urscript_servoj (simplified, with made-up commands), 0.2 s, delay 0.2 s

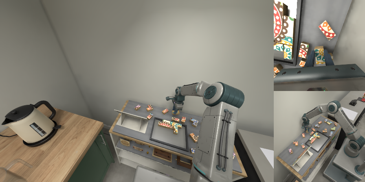R joints 13 50 23 86 -24 49 -88, 649 17 873, 1 0 -100, 96 28 1, 28. Torso joints 532. Base. Camera 7 174 1555, 75 22 -62, 28 -96 0
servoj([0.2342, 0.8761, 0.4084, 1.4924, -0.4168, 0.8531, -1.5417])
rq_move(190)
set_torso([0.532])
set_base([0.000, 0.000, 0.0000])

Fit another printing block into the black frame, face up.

servoj([0.3107, 0.6568, 0.3999, 1.7813, -0.3525, 0.7737, -1.4258])
rq_move(253)
set_base([0.000, 0.000, 0.0002])
